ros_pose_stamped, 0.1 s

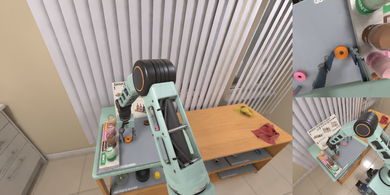R 521 153 35, -1 0 -100, 1 100 0, 58. Base. Camera 7 120 699, 81 -14 -57, -17 -99 0
pose: {position: {x: 0.5209, y: 0.1528, z: 0.0351}, orientation: {x: -0.004, y: -1.000, z: 0.001, w: 0.003}}
gripper: {position: 0.0576}
base: {forward: 0.0000, left: 0.0000, turn_left: 0.000}

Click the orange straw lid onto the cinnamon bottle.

pose: {position: {x: 0.5219, y: 0.1526, z: 0.0361}, orientation: {x: -0.003, y: -1.000, z: 0.000, w: 0.002}}
gripper: {position: 0.0366}
base: {forward: 0.0000, left: 0.0001, turn_left: 0.000}
